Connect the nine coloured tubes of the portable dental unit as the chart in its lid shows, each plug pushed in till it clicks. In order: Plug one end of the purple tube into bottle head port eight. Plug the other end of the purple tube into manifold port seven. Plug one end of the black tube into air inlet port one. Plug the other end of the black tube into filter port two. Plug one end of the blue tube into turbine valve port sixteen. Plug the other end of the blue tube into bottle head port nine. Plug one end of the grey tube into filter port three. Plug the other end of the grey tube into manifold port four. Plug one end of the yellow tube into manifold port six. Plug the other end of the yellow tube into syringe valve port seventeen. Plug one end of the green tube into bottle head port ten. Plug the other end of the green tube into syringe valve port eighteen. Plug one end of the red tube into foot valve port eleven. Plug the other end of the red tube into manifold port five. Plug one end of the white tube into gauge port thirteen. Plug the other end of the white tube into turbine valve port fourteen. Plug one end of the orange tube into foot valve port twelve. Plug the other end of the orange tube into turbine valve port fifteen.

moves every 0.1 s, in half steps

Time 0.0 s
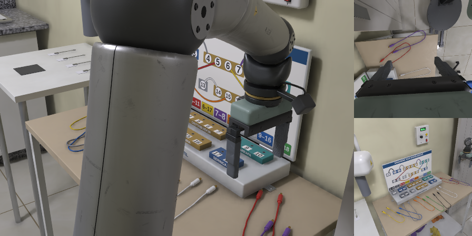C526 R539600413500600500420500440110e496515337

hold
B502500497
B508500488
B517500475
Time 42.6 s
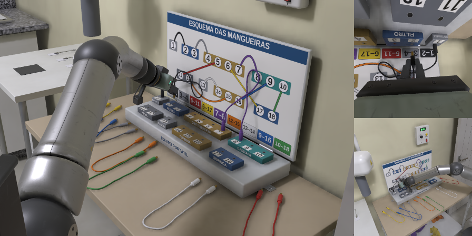C526 R501631580550558564421500562010e461567458

R498520497510500493500
R496522498508500494500
R499520498
R502518499
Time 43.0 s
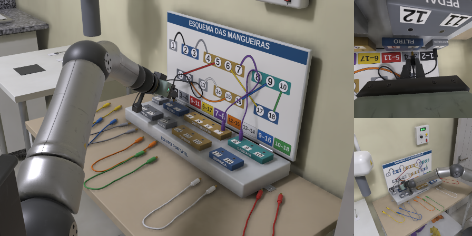C526 R501635580552553567421500561010e455568459

R502518499
R500514500
R500516500
R500522500
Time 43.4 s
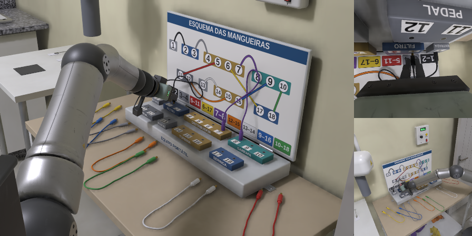C526 R501637580552552567421500562010e454570459

R500524500
R500528500
R500532500
R499530498
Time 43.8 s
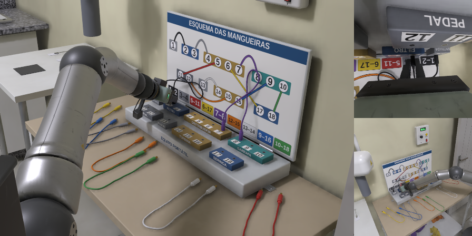C526 R501639580553551568421500562011e453571460

hold
R499512498
R499502498
R499500498
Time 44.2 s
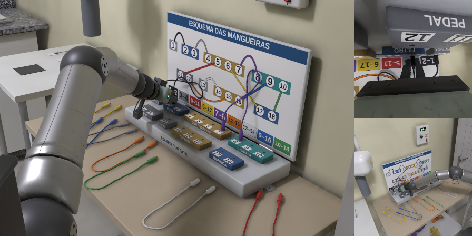C526 R501639580553552567421500562010e453571460

Re515494496
hold
hold
R499500498498500501513
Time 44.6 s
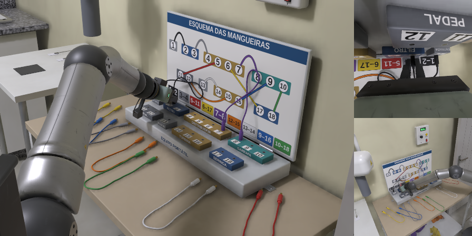C526 R501639580552552567421500561010e455570460

hold
hold
hold
R500498497500500500504
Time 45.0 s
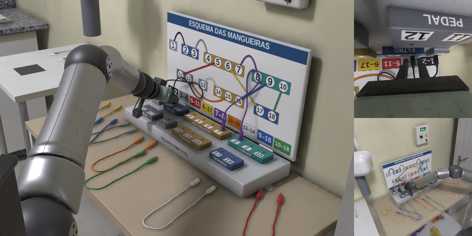C526 R501639580552553567421500561023e455570460

R494488492
R487478487
R480466480
R469462473
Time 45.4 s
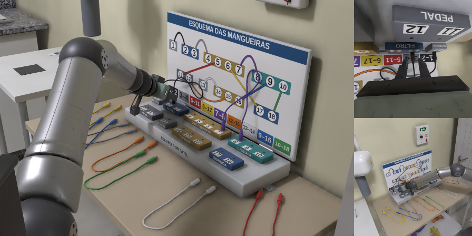C526 R498635577552553567421500561027e453564457

R452458471492496503500
R435462472488494507500
R419476477483492511500
R397494484477488513500
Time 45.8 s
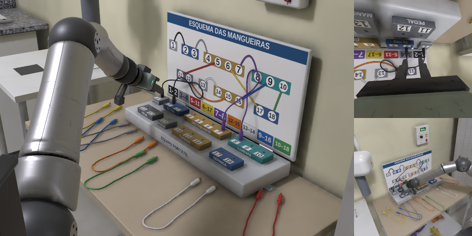C526 R484627571546560565418501558027e451554451

R391506486475486514500
R390510488477486515500
R397518491478486514500
R411526493481488512500
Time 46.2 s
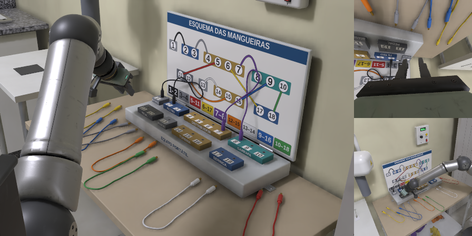C526 R460629568533575557413501549027e452553451

R428530495486490511500
R445534497489492509500e503524513
R467538500494496505500
R485534504
